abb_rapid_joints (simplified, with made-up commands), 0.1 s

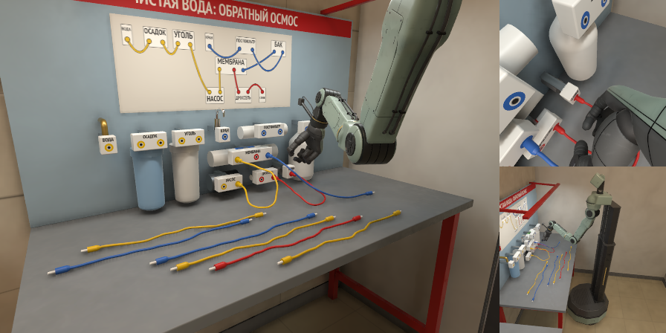R joints 45 21 93 14 -93 66, 570 -344 147, 49 52 -70, 1 -80 -60, 10, tips 22 35 128, 23 77 131, 8 52 90, -13 49 80. Torso joints 724. Base. Camera -41 609 396, 64 -73 -24, -76 -65 -1
MoveAbsJ [45.0,20.7,92.7,13.6,-93.5,65.7], v10, fine, tool0;
g_MoveTo 10.1;
Set_thumb [22.1,35.5,128.5];
Set_index [23.3,77.3,130.6];
Set_middle [8.3,52.1,89.9];
Set_ring [-13.3,48.6,79.6];
Set_torso [723.9];
Set_base [0.0,0.0,0.0];

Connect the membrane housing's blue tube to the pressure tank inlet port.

MoveAbsJ [48.2,18.2,93.7,12.4,-86.7,47.9], v300, fine, tool0;
g_MoveTo 9.9;
Set_thumb [22.2,35.7,128.4];
Set_index [23.1,77.1,130.6];
Set_middle [8.3,52.2,90.1];
Set_ring [-13.3,48.6,79.1];
Set_base [0.1,0.0,0.0];
